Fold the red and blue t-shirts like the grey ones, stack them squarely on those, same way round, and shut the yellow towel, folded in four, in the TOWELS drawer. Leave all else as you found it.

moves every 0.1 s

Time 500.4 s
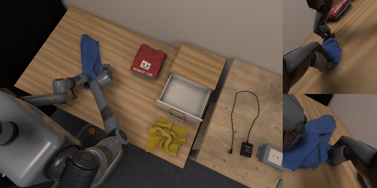C573 R448795376500600503482497598000t514539625i524551625m506553625r487548621e477727267 L419794359502600503436503424000t516463625i524447626m506446626r487452621e322721305

R502491501500501500500 L499492503500500499500
R503483500501502501500 L498484505501500499500
R502478499502502501500 L496479506501500499500
R502476499502501500500 L496478506501500499500
R503475499502501500500 L496477507502500499500
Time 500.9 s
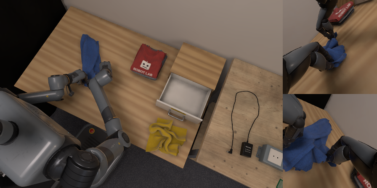C573 R449784376499600506485494599000t514540624i524551625m506553625r487548621e479728264 L417784362504600505436506424000t516462625i524447626m506446626r487452621e319718306

R504477499502502500500e514496497 L494478510502500499500
R504477500503502500500e518494499 L493478513502501498500
R504476501503502500500m500489495e513496498 L491477515502501497500
R504477501503502501500 L489477518503501497500
R505476501504502501500 L487476522504501498500
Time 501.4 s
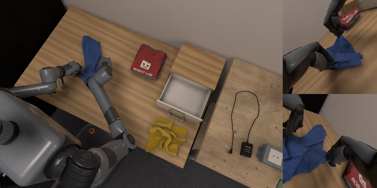C573 R451771376499599512489488599000t514541624i524548624m506554625r487548621e485726262 L412772370508599509435513425000t516462625i524447626m506446626r487452621e312712310

R506476502505502500500 L485476526504501497500
R506476503505502500500 L484476528503501497500
R506476504505502500500 L483475530503501497500
R506475506505502500500 L483475532504501497500
R506474506505503501500 L484474532504501497500
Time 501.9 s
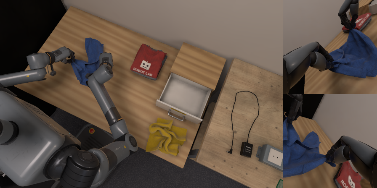C573 R455758379499598521493479597000t514541624i524548624m506554625r487548621e487726261 L403758387514598516434521428000t516462625i524446626m506446626r487452621e305699316

R506473506505503501500 L486473531505501497500
R506473506505503500500 L489473528505501496500
R506472506506503500500 L491473526505501496500
R506473507507503500500 L491474525505501496500
R505474507507503500500 L492475524505501495500
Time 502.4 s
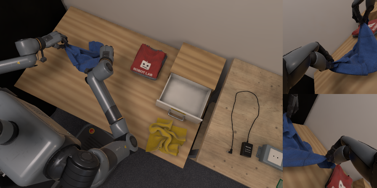C573 R458744382500595531498469595000t514541624i524548624m506554625r487548621e488726261 L398744400521595523435531431000t516462625i524446626m506446626r487452621e301688321

R505475507506503500500e503497504 L494476522504501495500
R505477507506502500500 L495477520504501496500
R505479507505502500500 L496479519504500497500
R505480507505502500500 L497480517504500497500
R505481507505502499500 L498481516503501497500
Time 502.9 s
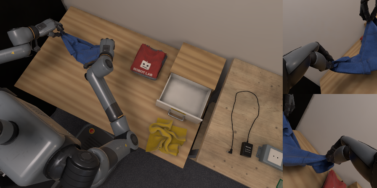C573 R461730387501591542502458591000t514541624i524548624m506554626r487548621e488724264 L396730413529591530436542435000t516462625i524446626m506446626r487452621e300682324

R504483506504502500500 L497483515503500497500
R503484506504502500500 L498484514503500497500
R503485506504502500500 L499486512503501498500
R502491503 L499491507
hold
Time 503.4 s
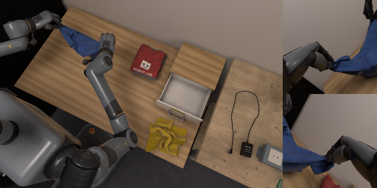C573 R462723390503588547505453588000t514541624i524548624m506554626r487548621e488724266 L395724419533588533437547438000t516462625i524446626m506446626r487452621e300678327

hold
hold
R500500500
hold
hold
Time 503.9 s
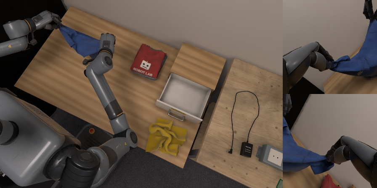C573 R462724390503588547505453588000t514541624i524548624m506554626r487548621e488724266 L395724418533588533437547438000t516462625i524446626m506446626r487452621e300678327

R505493499501501500500 L501490502501500499500
R510485499502502500500 L502481504502500498500
R513480499503502499500 L503475505502500497500
R515478499504502499500 L503472506502500497500
R517474500505502500500 L504468508503500497500
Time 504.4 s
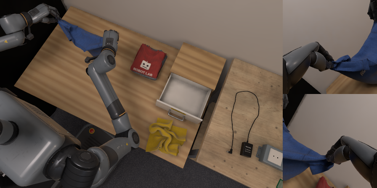C573 R468714390505586551507448585000t514541624i524548624m506554626r487548621e490723266 L396712421537586536439552440000t515462624i524447626m506446626r487452621e299674328

R519471501505503500500 L505464510504500497500
R520468502505504499500 L505461512504499496500
R520466503506503499500 L506460513504499496500
R519467505505503499500e510489509 L507461513504500497500
R517468506504503499500 L508463513503500497500
